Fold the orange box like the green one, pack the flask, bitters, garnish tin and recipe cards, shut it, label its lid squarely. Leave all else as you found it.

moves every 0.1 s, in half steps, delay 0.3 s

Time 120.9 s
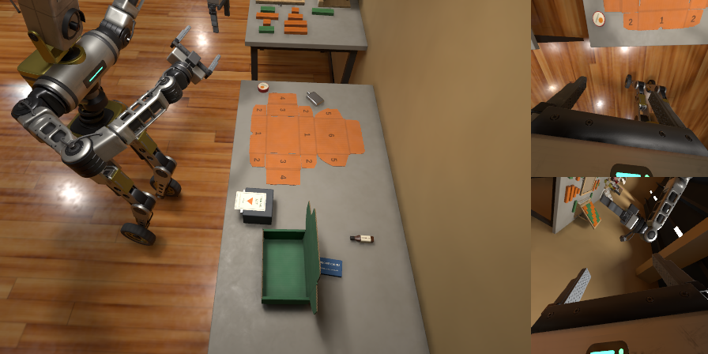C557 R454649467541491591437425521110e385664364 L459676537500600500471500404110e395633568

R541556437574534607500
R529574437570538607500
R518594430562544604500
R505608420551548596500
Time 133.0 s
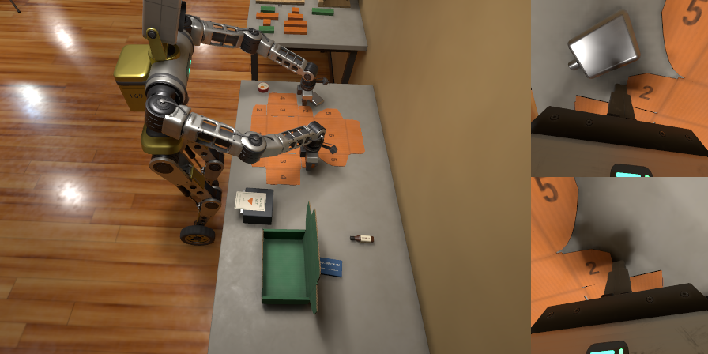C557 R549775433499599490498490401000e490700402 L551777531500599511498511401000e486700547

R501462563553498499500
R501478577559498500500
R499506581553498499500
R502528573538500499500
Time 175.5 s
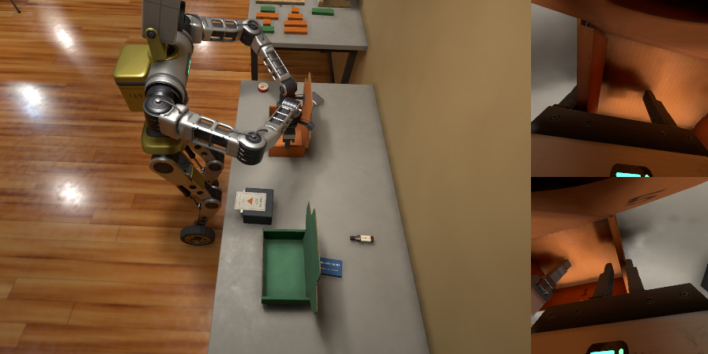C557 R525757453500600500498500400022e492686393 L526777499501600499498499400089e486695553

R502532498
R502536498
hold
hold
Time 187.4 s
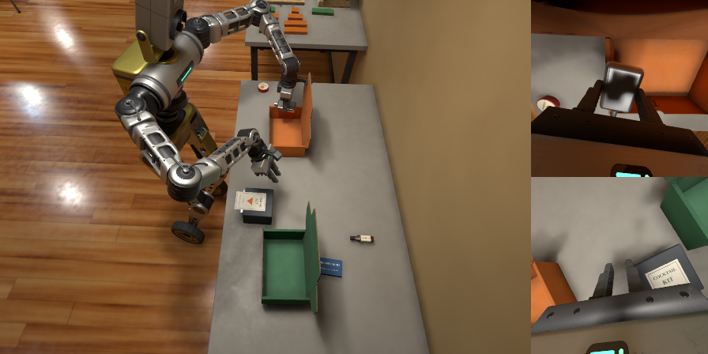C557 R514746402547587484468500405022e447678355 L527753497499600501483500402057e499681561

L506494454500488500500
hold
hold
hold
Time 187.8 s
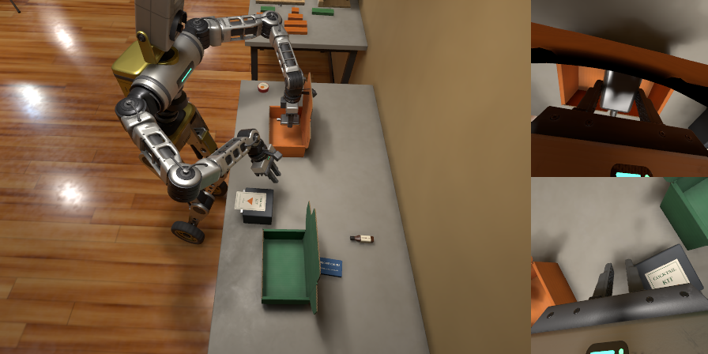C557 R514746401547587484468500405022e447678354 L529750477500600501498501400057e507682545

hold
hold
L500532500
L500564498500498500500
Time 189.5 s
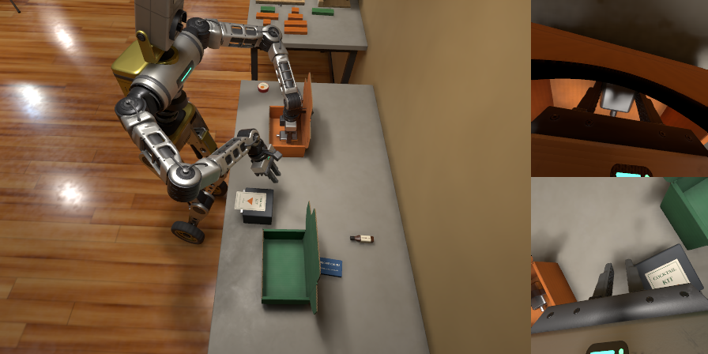C557 R514746402547587484468500405022e447678354 L529776477500600500499500400057e506693540

L500488500
L500470500
L500450500
L500434500
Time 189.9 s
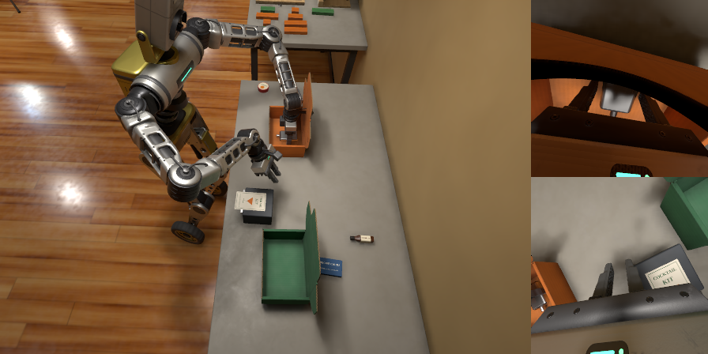C557 R514746402547587484468500405022e447678354 L529776477500600500499500400072e506693540

L500420500
L500412500e502456514
L500430500
L500466500
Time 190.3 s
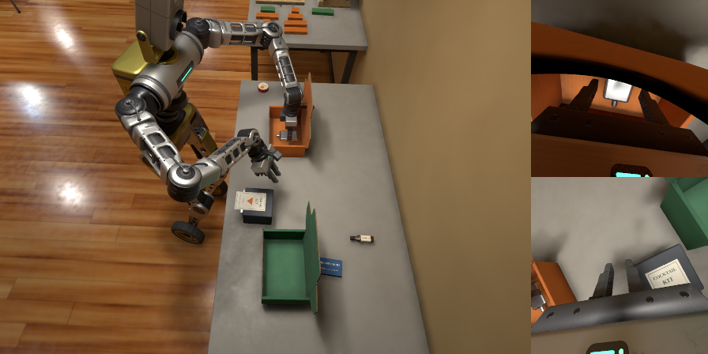C557 R514746402547587484468500405022e447678354 L529764477500600500499500400072e507687543

hold
hold
hold
L500500500
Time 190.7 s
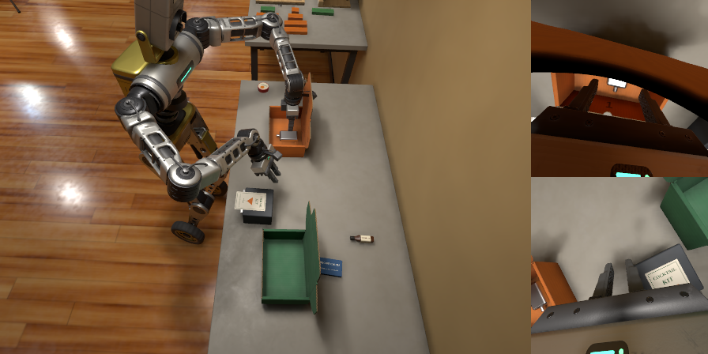C557 R514746402547587484468500405022e447678354 L529752477500600500499500400072e507683544

L491480507500508500478
L475442519500526500500
L464414527500540500500
L461406531500544500500
L470428524500534500500
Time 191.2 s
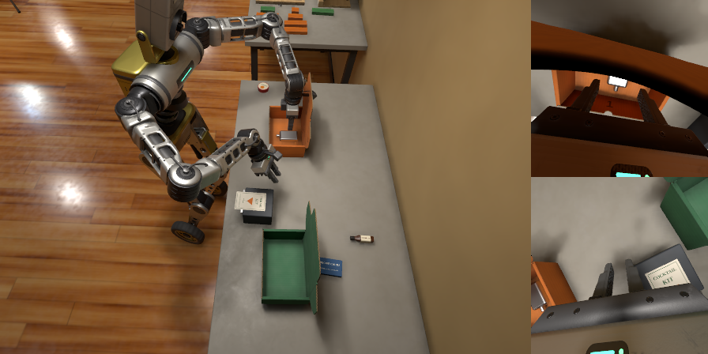C557 R514746402547587484468500405022e447678354 L529751478500600500497500400052e507682545

L484464512500518500500
hold
hold
hold
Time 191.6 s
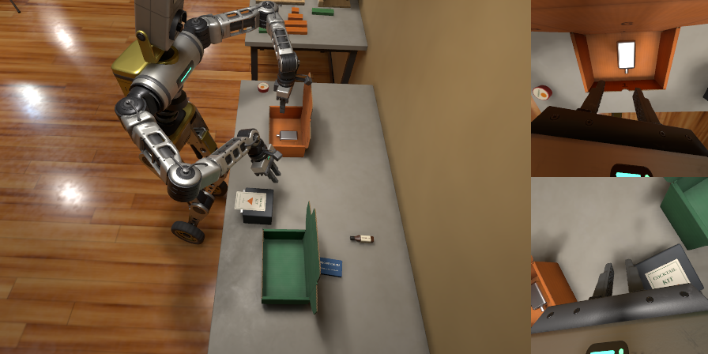C557 R514746402547587484468500405022e447678354 L521733484500600500468500405050e503675554

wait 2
B500500496
B500500488
B500500479
L500500498 B500500471
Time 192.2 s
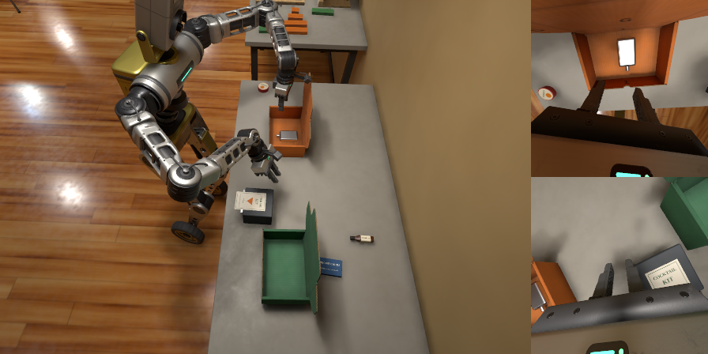C557 R514746402547587484468500405022e447678354 L521732484500600500467500405050e503675554

B500500463
R498500498 L500500498 B500500455
B500500448
B500500442
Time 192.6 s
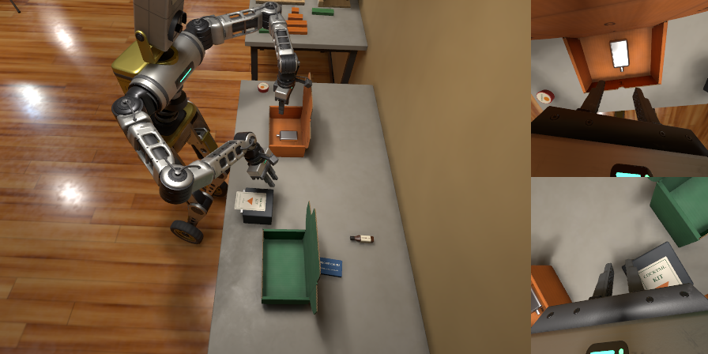C557 R510746396546587481462500407022e441678352 L521732478500600500462500407050e508675548

B500500436
B500500430
L500500498 B500500426
B500500423
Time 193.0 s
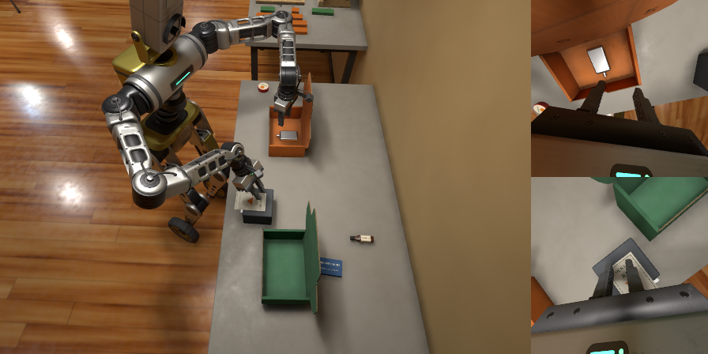C557 R495746379542587473447500415022e416678348 L521732457500600500447500415050e521675527

B500500420
R498500500 B500500418
B500500417
B500500417
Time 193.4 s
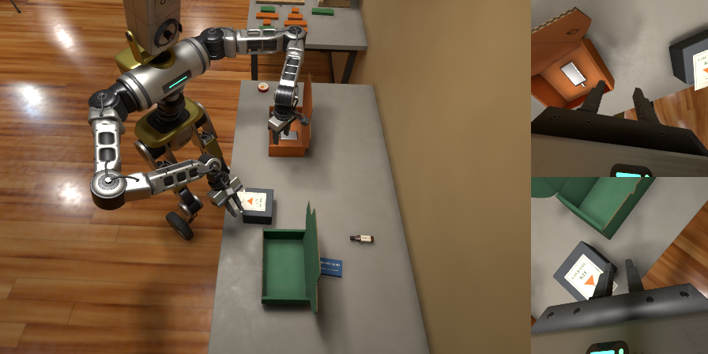C557 R473746361535587465429500429022e388678349 L515732432500600500429500430050e531675499

B500500418
B500500420
B500500422
B500500426
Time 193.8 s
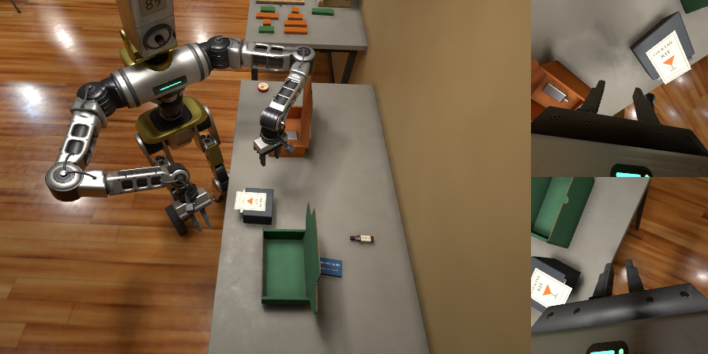C557 R447746350527587458416500446022e366678355 L505732409500600500415500447050e535675475

B500500431
B500500436
R502500500 B500500441
B500500448
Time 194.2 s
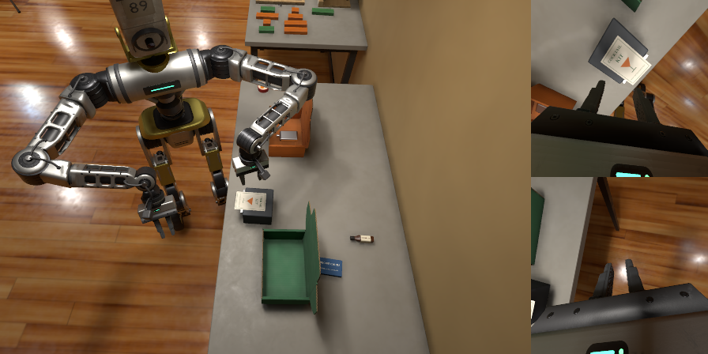C557 R418746344516587453405500468022e340678368 L488732389500600500405500468050e532675445

B500500455
L502500502 B500500463
B500500471
R502500498 B500500479
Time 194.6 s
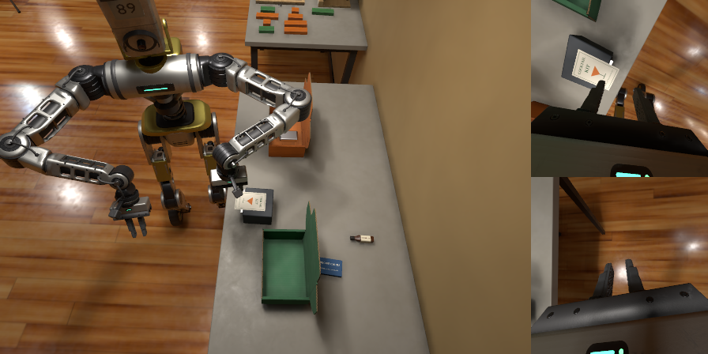C557 R394746344507587450401500487022e320678384 L470732374500600500401500487050e524675420

B500500488
L502500500 B502500496
B510500500
B523500502
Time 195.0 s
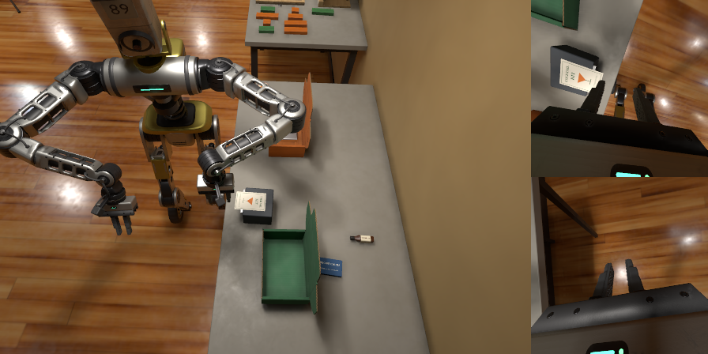C557 R384746346503587450400500494022e315678390 L463732370500600500400500495050e521675413

B538500504
B550500505
B557500505
B560500505
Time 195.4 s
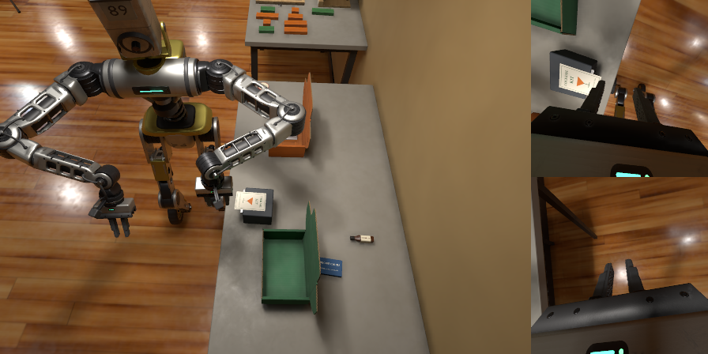C557 R384745342503586450400500495022e315678386 L463732366500600500400500495050e521675408

B559500505
B554501504
B545501504
B532500503
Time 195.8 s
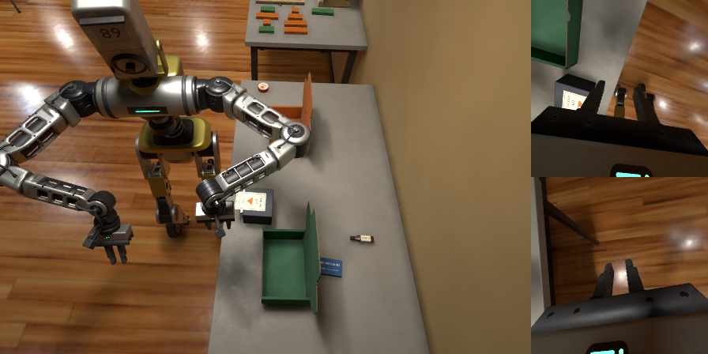C557 R388746314503587450400500493022e319678354 L466732340500600500400500493050e524675381

B518500502
hold
hold
hold
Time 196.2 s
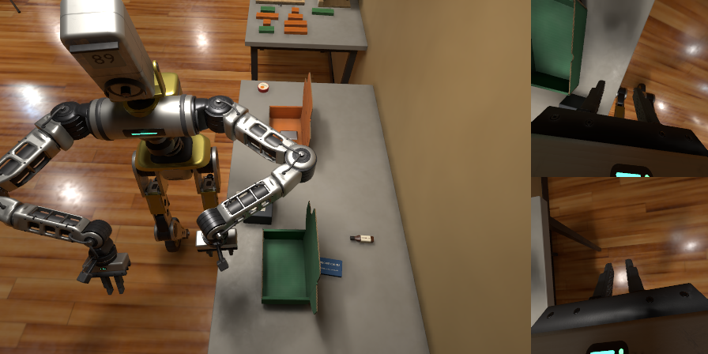C557 R390746297504587450400500492022e320678340 L469733323500600500400500492050e526675368

R500500500
hold
hold
hold
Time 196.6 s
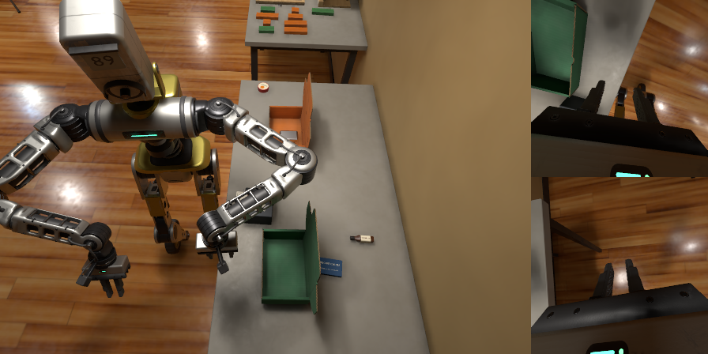C557 R390746296504587450400500492022e321678339 L469732323500600500400500492050e526675367

L539482524498488498500
L580464550499478496500
L599454560499474496500
L597456560499474496500
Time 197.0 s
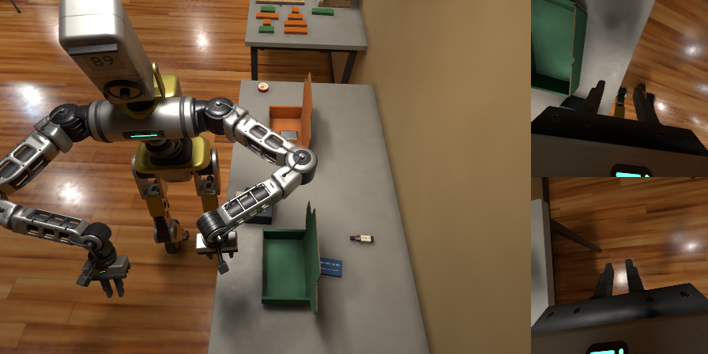C557 R390746296504587450400500492022e321678339 L469732323500600500400500492050e526675367

L595456558499472496500
L597456560499472496500
L597456560499474496500
L597458558499474496500
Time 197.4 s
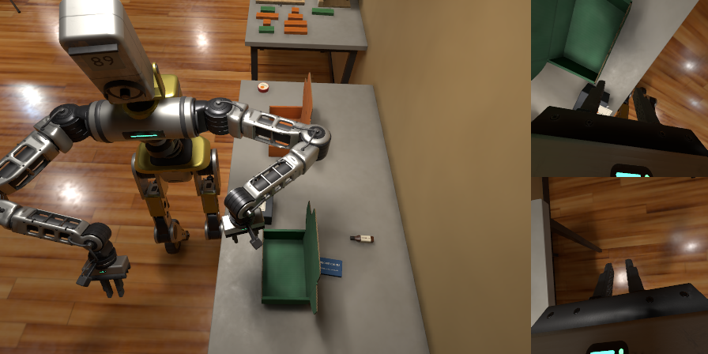C557 R390746296504587450400500492022e321678339 L493721337504600498405503470050e539673392

L597458558499474496500
L597456560499472494500
L597456560499472494500
L597456558499474496500e489516565
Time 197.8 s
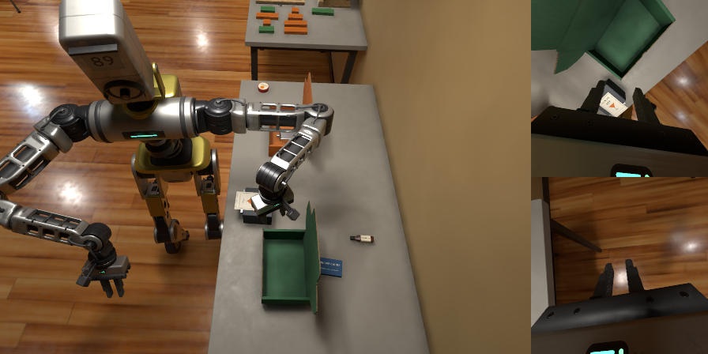C557 R391746296504587450400500492022e321678339 L514712350507600497413505451050e542674414

L595458558499474496500
L595458558499472494500
L593466553499472494500e490494543
L591480543499474496500e490488539
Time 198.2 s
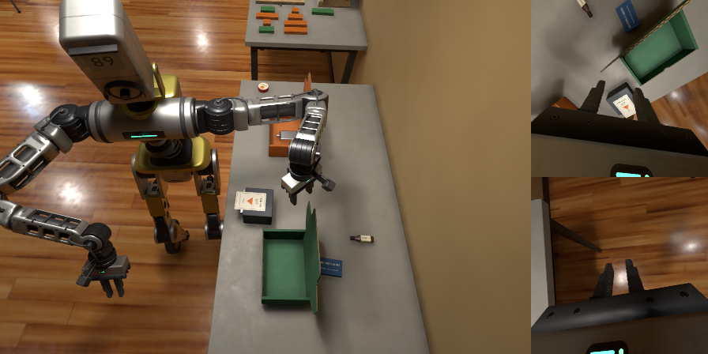C557 R391746296504587450400500492022e321678339 L534703362510599497425506435050e540677429

Re498500500 L585510524497474495500e489478533
L576540505497474495500e491472523
L571570486497474494500
L566590473495474493500
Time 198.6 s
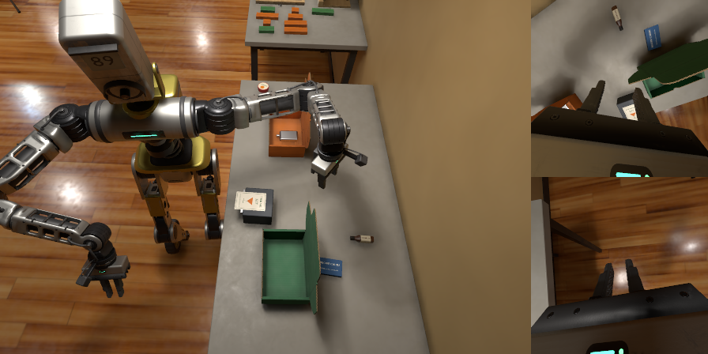C557 R390745296504587450400500492022e321678339 L552698371513599498437507422050e538676436

L563598466493474495500
L561600466493474495500
L561600466495474495500
L563600466495472495500
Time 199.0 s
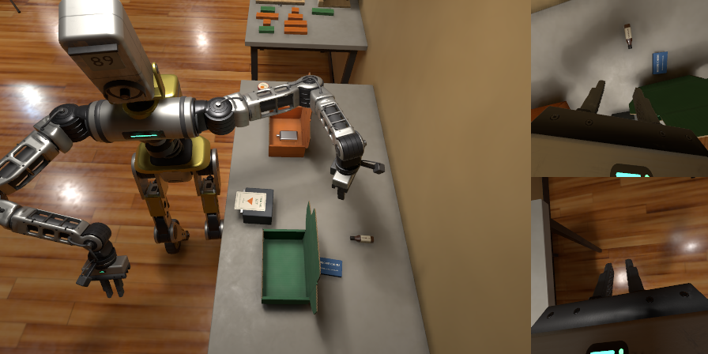C557 R391746296504587450400500492022e321678339 L568716367517598498456506410050e538672437

L563600466493472495500
L561600466493474495500
L561600466493474495500
L557594468495476495500
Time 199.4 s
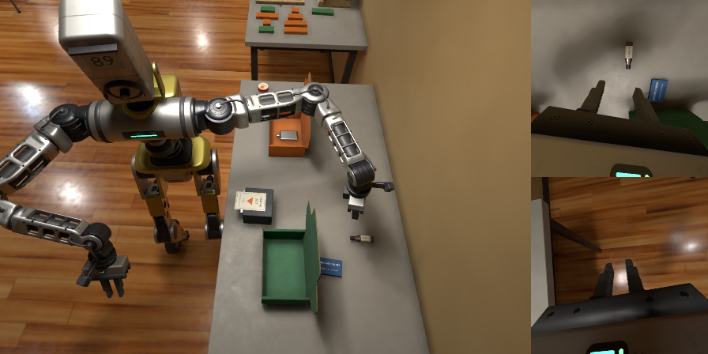C557 R391746296504587450400500492022e321678339 L581735362520598498473504404050e540672429

L535560479497486495500
hold
L499502496
hold
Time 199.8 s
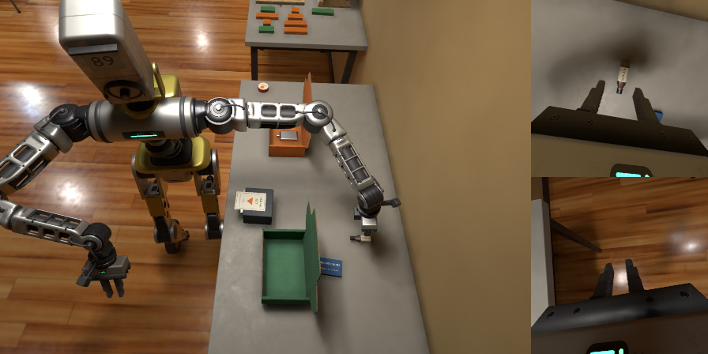C557 R391746296504587450400500492022e321678339 L594755355524597499492501400050e542677412

hold
hold
hold
hold
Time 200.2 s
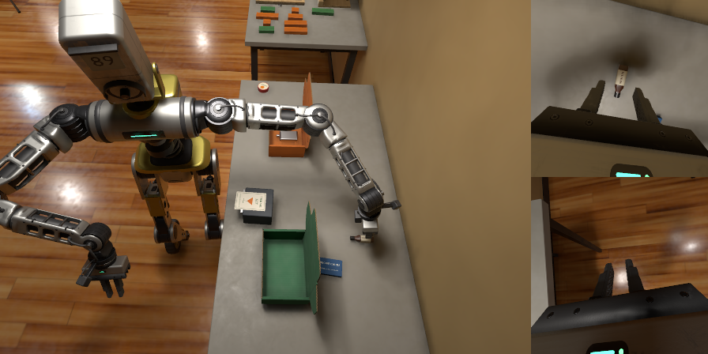C557 R391746296504587450400500492022e321678339 L594755355524597498492500400050e542677412

L498502500
L498502500
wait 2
L501538494500498500500
L501572490
L505582493
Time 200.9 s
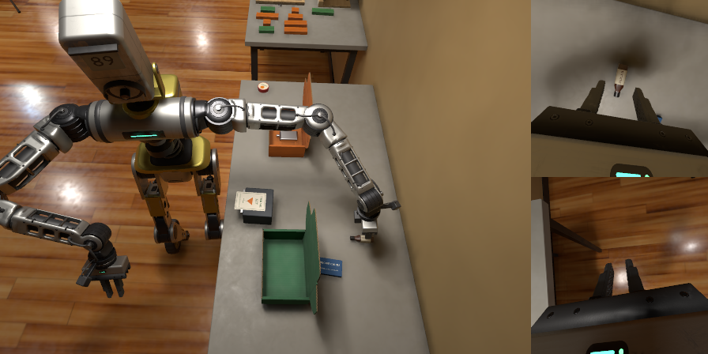C557 R391746296504587450400500492022e321678339 L593756355524597498491500400050e542678412

L510570497
L510554499
L508538497
L506520499
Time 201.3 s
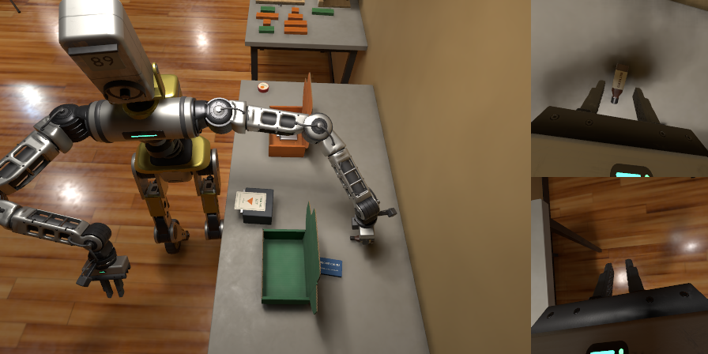C557 R391746296504587450400500492022e321678339 L594767353524597498492500400050e541682405

hold
hold
hold
hold
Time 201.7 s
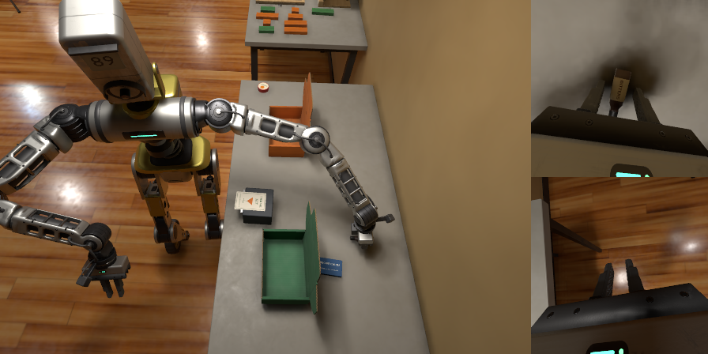C557 R391746296504587450400500492022e321678339 L596776353524597498492500400050e540687399

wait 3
L502498500500500500495
hold
L500500500500500500495
hold
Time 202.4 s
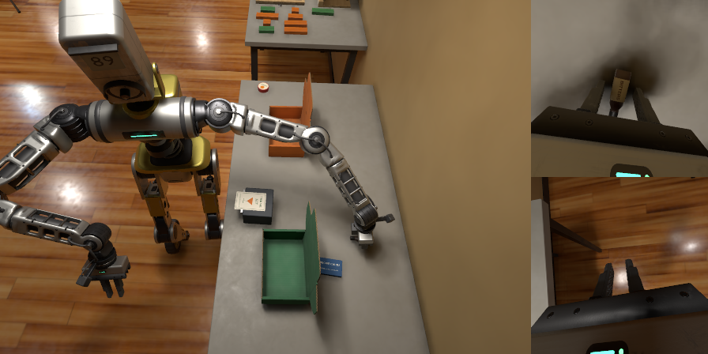C557 R391746296504587450400500492022e321678339 L596776353524597498492500400046e540687400

L500500502500500500495
L500500502
L500500500500500500495
hold
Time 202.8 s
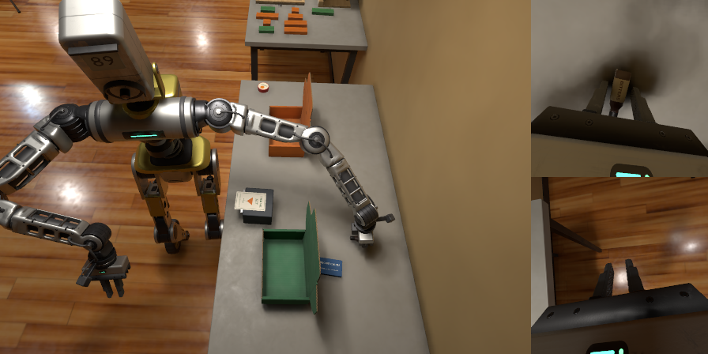C557 R391746296504587450400500492022e321678339 L596776353524597498492500400036e540686400

L500500500500500500495
hold
L500500500500500500495
hold
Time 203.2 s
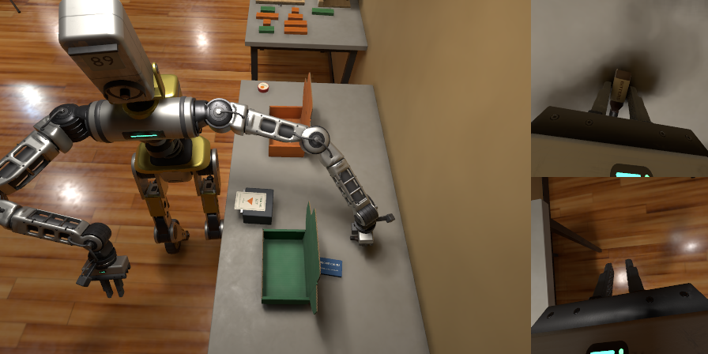C557 R391746296504587450400500492022e321678339 L596776353524597498492500400025e540686400

L500500500500500500495
hold
L500494500
L498480500
L496460499
L492440501
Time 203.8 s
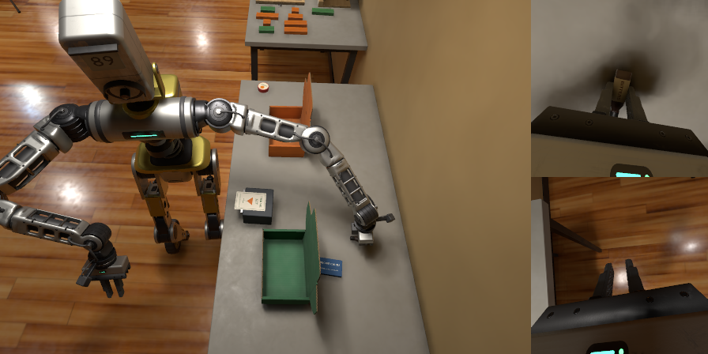C557 R391746296504587450400500492022e321678339 L596776353524597498492500400023e540686400

L488430512
L484428530500502502500
L480440560501506504500
L477454592503508506500e494466600
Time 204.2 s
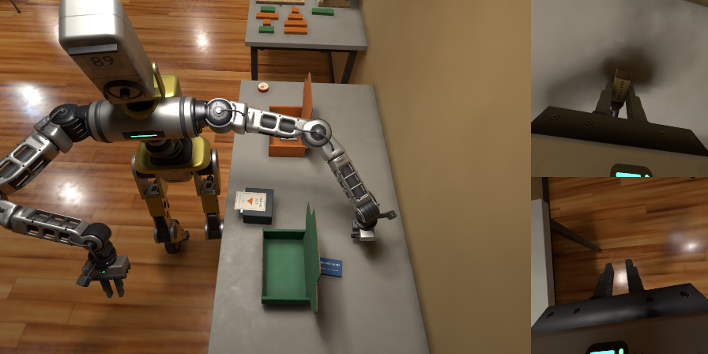C557 R391746296504587450400500492022e321678339 L595768353524597498492500400023e541682404

L477464610503508506500e484470611
L476466616503510506500
L469468609503510508500
L460470595503510508500
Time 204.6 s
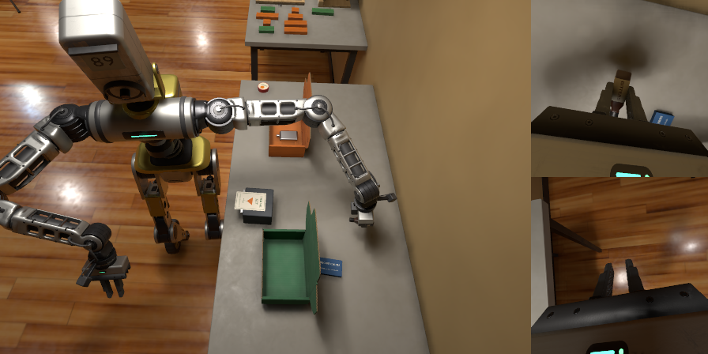C557 R391746296504587450400500492022e321678339 L590754369522598498488501401023e540673428

L442470567501508506500
L419470533501508506500
L400470506503510506500e469480546
L388472490503510508500e475486535
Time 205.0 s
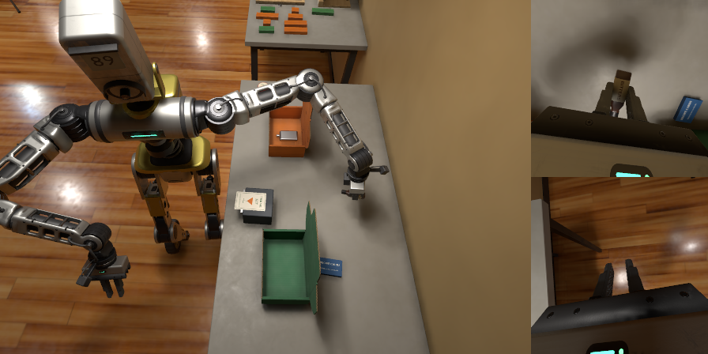C557 R391746296504587450400500492022e321678339 L584748388517598498482502402023e535668444

L381474481501508508500e481488524
L380474477501508508500e486488516
L380474477503510506500e493490507
L380472479503510506500e495492503
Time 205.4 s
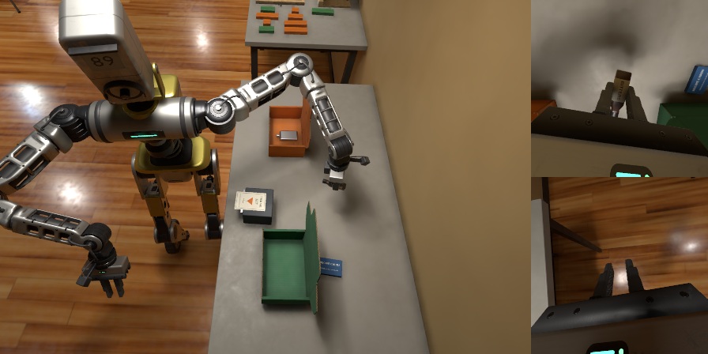C557 R390746296504587450400500492022e321678339 L564742392513599499475502403023e528663455

L383476471501508508500e508502489
L391480458501508508500e525510467
L403486440501510508500e545522438
L414494421501510508500
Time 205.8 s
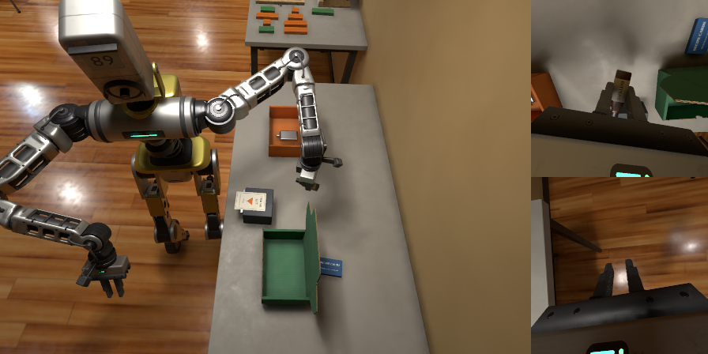C557 R391746296504587450400500492022e321678339 L535735387509600499467502406023e526661457

L422496406501510508500
L427500401501510506500
L444500422499506504500
L473500462
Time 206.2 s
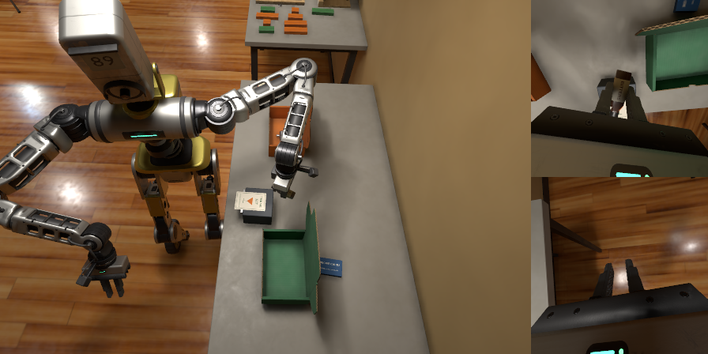C557 R391745296504587450400500492022e321678339 L515732374503600500461501408023e537667438

hold
hold
L500500500
B500500502
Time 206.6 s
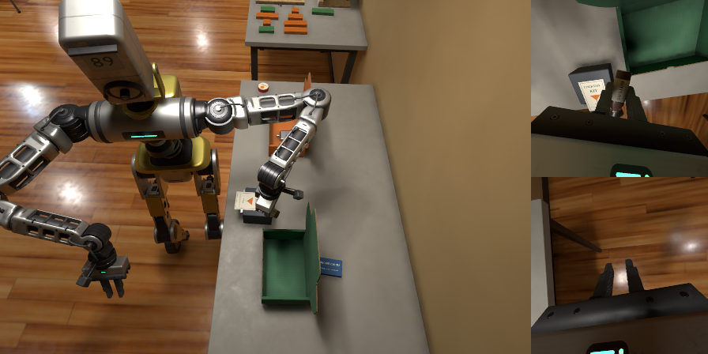C557 R390746296504587450400500492022e321678339 L506732361501600500457500410023e541672423

B499500509
B499500520
L502500502 B500500531
R502500500 B500500541
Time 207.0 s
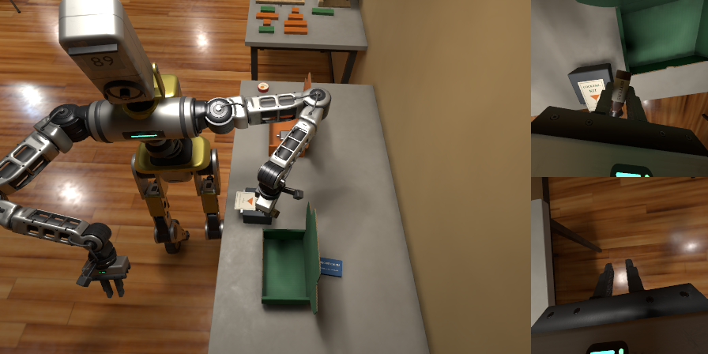C557 R391746296504587450400500492022e321678338 L506732361501600500458500409023e541672425

B500500550
R502500500 B500500558
B500500565
L500500502 B500500571
